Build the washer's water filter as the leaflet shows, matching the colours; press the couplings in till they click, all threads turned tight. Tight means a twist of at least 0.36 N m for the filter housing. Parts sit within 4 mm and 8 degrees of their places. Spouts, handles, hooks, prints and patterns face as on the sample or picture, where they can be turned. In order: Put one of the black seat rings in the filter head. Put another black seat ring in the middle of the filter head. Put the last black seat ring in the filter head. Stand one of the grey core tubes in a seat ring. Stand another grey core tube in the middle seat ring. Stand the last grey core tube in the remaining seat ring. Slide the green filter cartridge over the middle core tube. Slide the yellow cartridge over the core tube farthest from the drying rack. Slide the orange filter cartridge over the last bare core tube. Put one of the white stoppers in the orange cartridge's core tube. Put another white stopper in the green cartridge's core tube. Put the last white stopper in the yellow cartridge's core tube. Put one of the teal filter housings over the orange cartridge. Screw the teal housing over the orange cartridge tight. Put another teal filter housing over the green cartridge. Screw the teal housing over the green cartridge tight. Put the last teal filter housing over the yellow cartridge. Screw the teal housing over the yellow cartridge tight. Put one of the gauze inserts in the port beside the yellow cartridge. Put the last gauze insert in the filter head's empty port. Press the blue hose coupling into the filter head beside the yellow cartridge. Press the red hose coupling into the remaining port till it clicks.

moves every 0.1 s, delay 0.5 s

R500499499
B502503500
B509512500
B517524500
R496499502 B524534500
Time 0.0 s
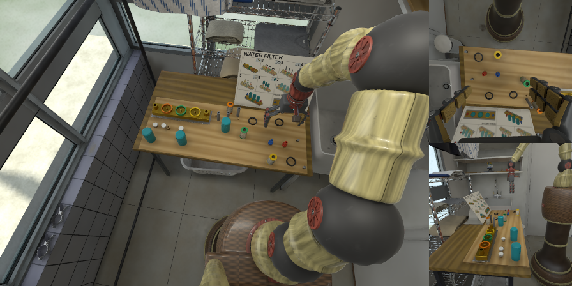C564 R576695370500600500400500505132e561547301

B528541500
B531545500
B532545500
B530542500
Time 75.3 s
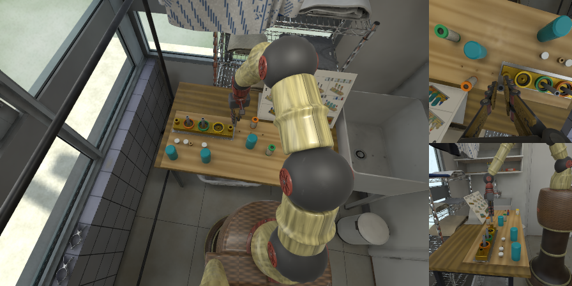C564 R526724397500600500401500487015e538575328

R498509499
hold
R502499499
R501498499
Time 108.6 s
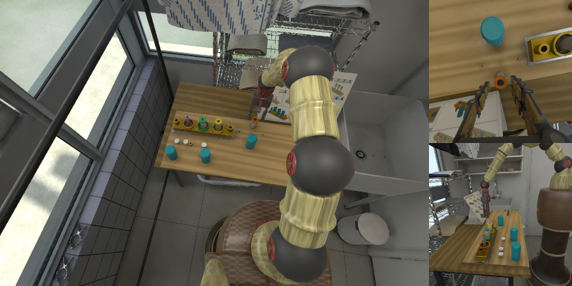C564 R559737407500600500405500531051e555588338

R501512499
R501508498501500500460
R501504498501500500460
R501501498500500500460
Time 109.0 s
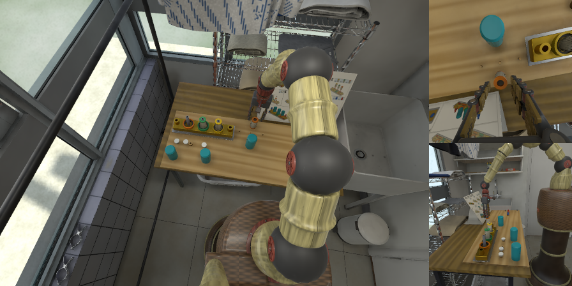C564 R559738407500600500405500531051e555590339

hold
hold
R500498499500500500460
R500498499500500500460
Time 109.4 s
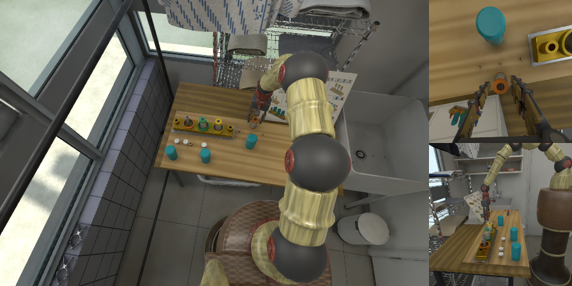C564 R559744407500600500405500531051e555594340

R501498499500500500464
hold
hold
hold
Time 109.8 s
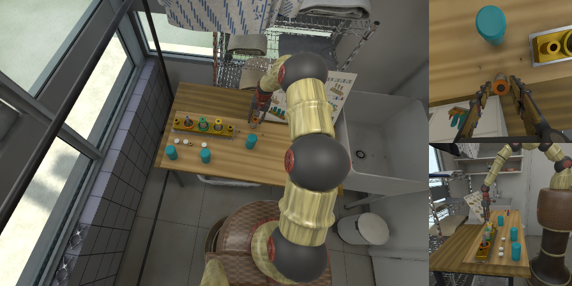C564 R559745407500600500405500531043e555594341

hold
R500493499
R499485499
R495473499
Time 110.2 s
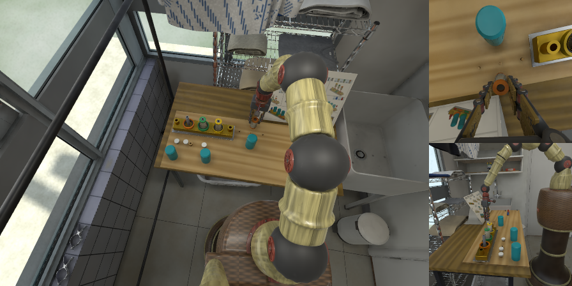C564 R559745407500600500405500531035e555594340

R489464499
R478460500
R468462500
R459466500
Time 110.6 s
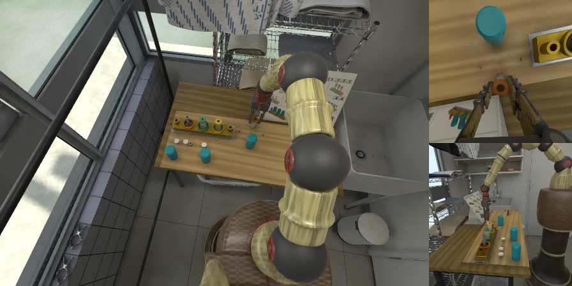C564 R559744407500600500405500531035e555594340

R453472501
R450476501
R450480501
R449481501
